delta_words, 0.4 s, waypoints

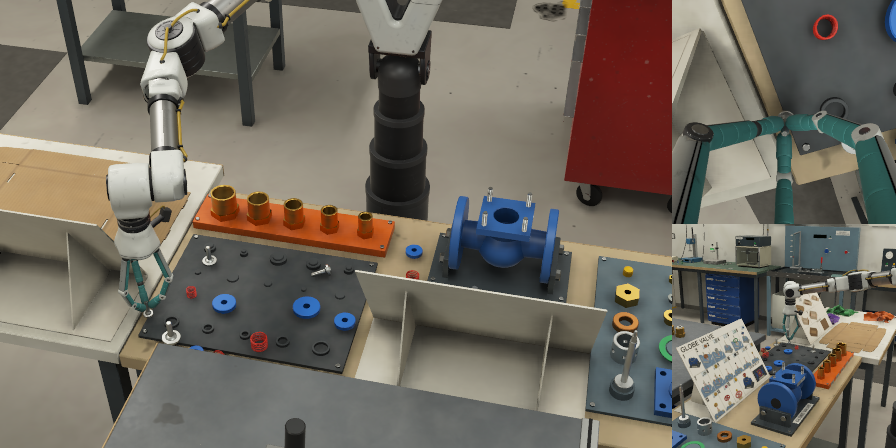R -399 1409 1433, -3 100 0, 44 2 -90, 5, tips 0 -7 200, 8 4 201, -9 5 200. Base. Camera 1445, -1 65 76, 100 2 0

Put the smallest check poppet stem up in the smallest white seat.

R up 4 close 5t500511495i485492493m515491493 B500500500
